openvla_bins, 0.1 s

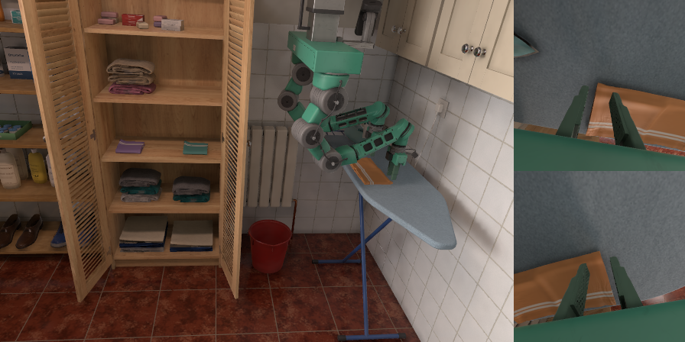R 639 30 1803, -6 89 44, 9 45 -89, 36. L 611 -91 2042, -6 89 44, 10 45 -89, 36. Base. Camera 1705, 6 -89 -44

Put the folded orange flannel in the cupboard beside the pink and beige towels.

128 128 128 128 128 128 87 128 128 128 128 128 128 88 128 128 128
